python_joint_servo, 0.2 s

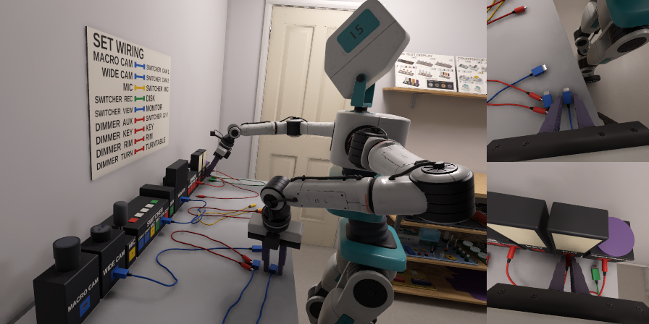R joints 84 29 -94 55 82 -56 18, 720 -237 49, 44 9 -89, 20 -98 0, 12. L joints 93 110 -112 127 97 -70 -76, 243 371 15, 0 -34 -94, -100 -1 0, 27. Torso joints 376. Base. Camera 147 1069 468, 28 -93 -23, -95 -31 9
right.servo_j([1.474, 0.503, -1.637, 0.957, 1.424, -0.980, 0.309])
right.gripper.move(0.012)
left.servo_j([1.620, 1.913, -1.955, 2.224, 1.702, -1.214, -1.327])
left.gripper.move(0.027)
torso.move(0.376)
base.move(0.000, 0.000, 0.000)

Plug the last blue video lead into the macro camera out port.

right.servo_j([1.478, 0.509, -1.638, 0.971, 1.423, -0.986, 0.315])
right.gripper.move(0.000)
left.servo_j([1.619, 1.908, -1.960, 2.218, 1.700, -1.207, -1.329])
left.gripper.move(0.030)
